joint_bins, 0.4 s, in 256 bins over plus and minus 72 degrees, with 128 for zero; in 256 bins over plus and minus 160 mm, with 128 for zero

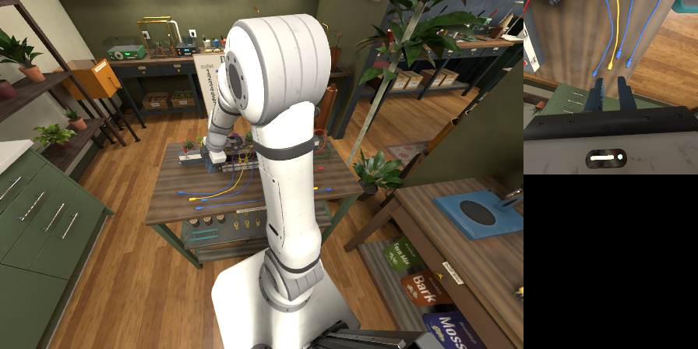R joints -2 12 121 30 39 66, 515 89 208, 17 32 -93, -98 -4 -19, 20. Torso joints 551. Base. Head -26 49. Camera -7 116 719, 59 -29 -75, -45 -90 0

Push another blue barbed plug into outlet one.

132 139 143 183 125 86 47 128 128 128 128 128 128
